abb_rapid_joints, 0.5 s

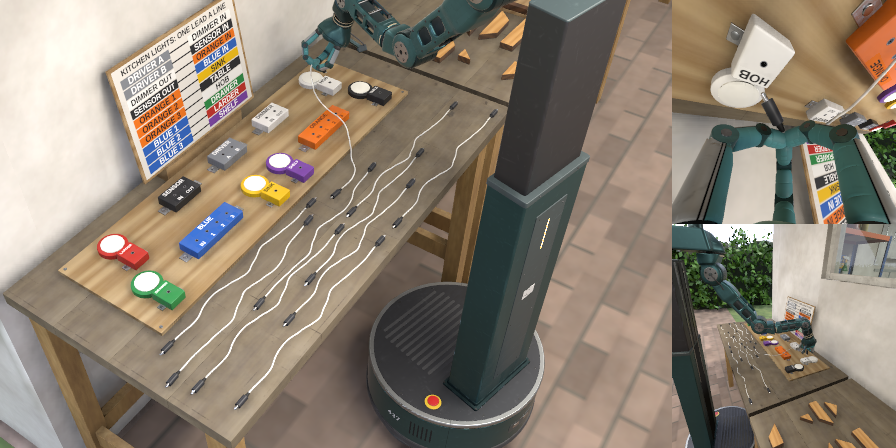R joints 7 33 67 -1 -76 -107, 632 15 99, 21 57 -79, -37 80 48, 0, tips 0 -5 135, 7 4 136, -7 4 136. Torso joints 787. Base. Camera -769 1224 1346, 51 -48 -71, -68 -74 1
MoveAbsJ [7.3,33.2,66.7,-1.4,-76.0,-107.2], vmax, fine, tool0;
g_MoveTo 0.0;
Set_thumb [0.0,-4.6,135.1];
Set_index [6.9,4.0,136.1];
Set_middle [-6.8,3.9,136.4];
Set_torso [787.2];
Set_base [0.0,0.0,0.0];

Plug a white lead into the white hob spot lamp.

MoveAbsJ [7.8,32.7,64.7,-0.9,-72.9,-106.5], vmax, fine, tool0;
g_MoveTo 12.9;
Set_thumb [0.0,9.3,124.1];
Set_index [-13.1,-8.0,117.1];
Set_middle [13.2,-8.1,116.4];
